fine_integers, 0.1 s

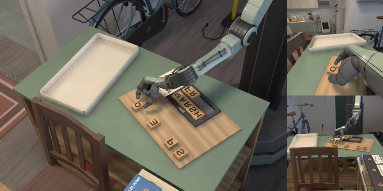R 681 -399 871, 50 -31 -81, -50 -86 2, 26, tips 19 24 149, 20 88 150, 8 52 90, -13 48 80. Camera 1613 183 2130, -57 -35 -75, -46 88 -6
68091,-39881,87092,27339,-7290,8808,2648,1921,2449,14862,1953,8820,15042,816,5195,8964,-1322,4843,7969

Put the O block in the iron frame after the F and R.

68136,-41414,85779,27338,-7289,8812,2633,1925,2424,14888,1945,8779,15042,811,5209,8990,-1324,4845,7924
